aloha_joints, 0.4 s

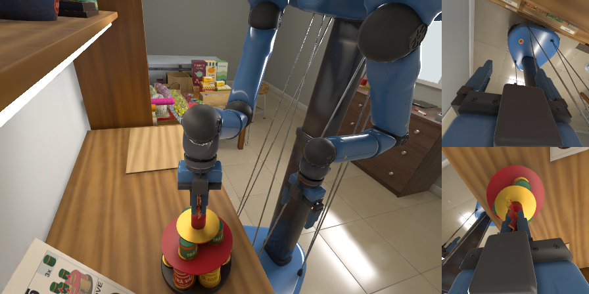R joints -43 34 81 1 -112 -24, 476 165 231, 2 5 -100, 93 -37 0, 13. L joints 0 -46 143 0 -97 0, 166 216 131, 0 0 -100, 0 -100 0, 94. Torso joints 807. Base. Camera 629 516 645, -42 -74 -53, -89 45 8
[0.004, -0.801, 2.494, 0.000, -1.693, -0.002, 1.00, -0.758, 0.601, 1.408, 0.023, -1.961, -0.421, 0.14, 0.807, 0.000, 0.000, 0.000]

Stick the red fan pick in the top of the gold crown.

[0.004, -0.801, 2.494, 0.000, -1.693, -0.002, 1.00, -0.758, 0.593, 1.394, 0.023, -1.937, -0.421, 0.00, 0.807, 0.000, 0.000, 0.000]
